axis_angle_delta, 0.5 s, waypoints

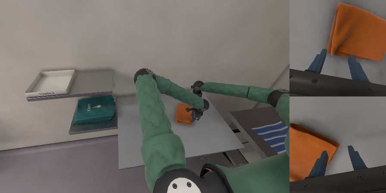R 879 -236 69, 1 -3 -100, 32 -95 3, 48. L 694 -150 82, 22 5 -97, 92 -33 19, 52. Base. Camera 31 334 966, 73 -9 -67, -10 -99 2

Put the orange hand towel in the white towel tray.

right position: -0.1 1.4 1.3; rotation: 0.11 -0.04 -0.99 10.8; gripper: 6.0
left position: 1.2 0.6 1.3; rotation: -0.28 0.07 0.96 19.3; gripper: 6.2
base: 0.0 0.0 0.0
